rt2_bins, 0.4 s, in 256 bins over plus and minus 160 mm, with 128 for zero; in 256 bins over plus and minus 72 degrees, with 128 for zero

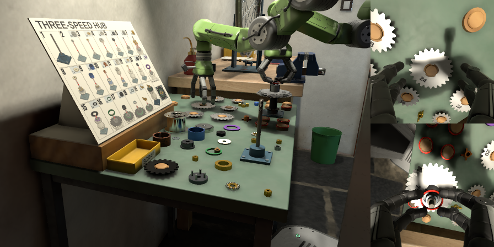R 258 -2 917, 0 0 -100, 78 63 0, 25, tips 18 -21 130, 18 19 130, -18 16 130, -18 -17 130. L 510 101 841, 0 0 -100, 86 -50 0, 106, tips 19 61 147, 18 -61 146, -18 -61 147, -18 61 146. Base. Camera -244 1046 1111, 64 -71 -30, -74 -67 1

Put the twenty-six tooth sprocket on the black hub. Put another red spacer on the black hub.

0 128 128 121 128 128 128 236 128 128 128 128 128 128 128 128 128 128 128 128 128 128 128 128 128 128 39 128 128 128 128 128 128 128 128 128 128 128 128 128 128 128
